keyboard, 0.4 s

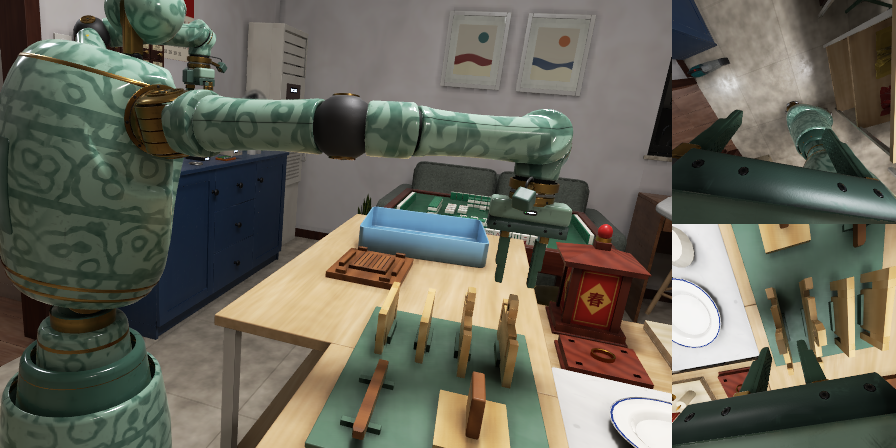R 301 239 699, -1 100 -1, -96 -1 28, 36. L -409 62 1472, 0 100 0, 64 0 -77, 110. Base. Camera 392, 2 25 97, 100 -9 0

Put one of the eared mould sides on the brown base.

R> d3 f4 s3
